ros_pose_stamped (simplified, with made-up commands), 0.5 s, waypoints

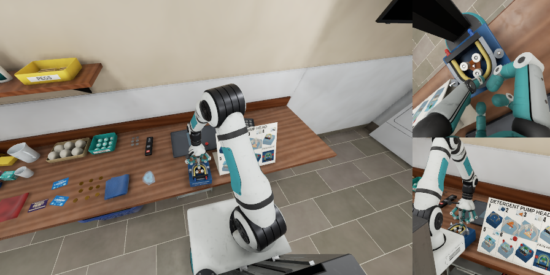R 458 125 102, -39 1 -92, 92 -4 -39, 21, tips 0 -2 147, 25 -8 109, 16 22 108, -16 21 109, -26 -8 108. Base. Camera 16 171 882, 63 -14 -76, -21 -98 0
pose: {position: {x: 0.4578, y: 0.1255, z: 0.1024}, orientation: {x: -0.707, y: -0.680, z: 0.137, w: 0.141}}
gripper: {position: 0.0211}
thumb: {thumb_x: 0.0000, thumb_y: -0.0018, thumb_z: 0.1475}
index: {index_x: 0.0254, index_y: -0.0081, index_z: 0.1086}
middle: {middle_x: 0.0157, middle_y: 0.0220, middle_z: 0.1080}
ring: {ring_x: -0.0160, ring_y: 0.0215, ring_z: 0.1085}
little: {little_x: -0.0258, little_y: -0.0081, little_z: 0.1082}
base: {forward: 0.0000, left: 0.0000, turn_left: 0.000}

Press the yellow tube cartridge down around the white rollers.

pose: {position: {x: 0.4581, y: 0.1260, z: 0.1130}, orientation: {x: -0.708, y: -0.681, z: 0.131, w: 0.135}}
gripper: {position: 0.0219}
thumb: {thumb_x: 0.0000, thumb_y: 0.0040, thumb_z: 0.1442}
index: {index_x: 0.0255, index_y: -0.0089, index_z: 0.1082}
middle: {middle_x: 0.0161, middle_y: 0.0215, middle_z: 0.1086}
ring: {ring_x: -0.0163, ring_y: 0.0221, ring_z: 0.1086}
little: {little_x: -0.0257, little_y: -0.0080, little_z: 0.1081}
base: {forward: 0.0002, left: 0.0000, turn_left: 0.000}
